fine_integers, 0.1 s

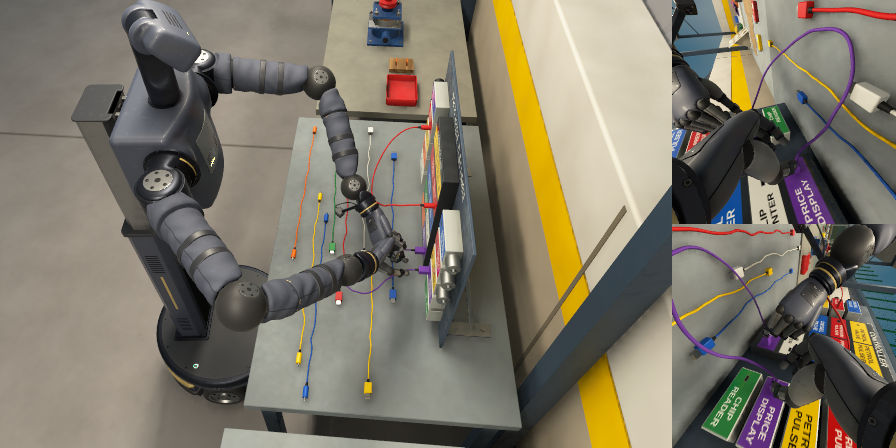R 618 -219 153, 82 -5 -57, 4 100 -2, 12, tips 15 27 124, 15 67 126, 7 42 73, -10 41 64, -22 39 59. L 625 -116 87, 81 -9 -58, 14 99 4, 13, tips 15 -27 124, 15 -67 125, 7 -43 73, -10 -40 66, -22 -40 59. Base. Camera 435 -960 1260, 0 62 -78, 100 -1 0
61830,-21912,15254,285,21819,-477,1247,1521,2714,12421,1547,6691,12559,676,4232,7250,-965,4070,6425,-2163,3934,5855,62549,-11596,8678,1744,21804,-398,1345,1509,-2656,12403,1509,-6696,12536,666,-4306,7293,-1028,-4019,6576,-2193,-3968,5884,0,0,0

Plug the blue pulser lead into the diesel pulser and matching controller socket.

61812,-21880,15273,286,21818,-479,1276,1570,2698,12465,1571,6627,12559,577,4313,7328,-966,4070,6511,-2142,3936,5865,62165,-11605,8759,1737,21803,-393,1348,1491,-2653,12403,1495,-6654,12531,660,-4322,7318,-1030,-4018,6595,-2093,-3868,5983,4,0,1
